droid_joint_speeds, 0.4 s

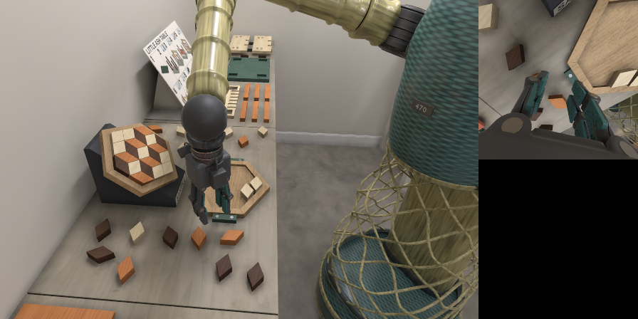R joints 111 25 56 100 107 64 -35, 744 -37 71, -1 0 -100, -99 -16 1, 45. Torso joints 601. Base. Camera 900 472 584, -33 -74 -58, -92 40 0

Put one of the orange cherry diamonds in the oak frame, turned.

[-0.11, -0.15, 0.04, -0.28, 0.03, 0.04, -0.22, 0.60, 0.000, 0.000, 0.000, -0.002]
